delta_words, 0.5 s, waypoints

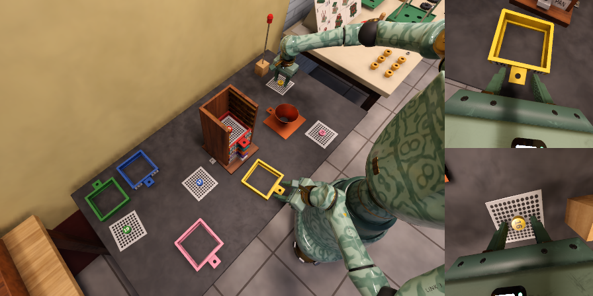R 282 874 842, 0 100 -1, -74 0 67, 48. L 217 875 280, -52 77 38, 60 0 80, 54. Base. Camera 895, -1 88 47, 100 1 0

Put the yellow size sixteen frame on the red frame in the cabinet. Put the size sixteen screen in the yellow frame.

R right 1 down 2 tipaway 0 close 35 L down 1 close 38 B500500500
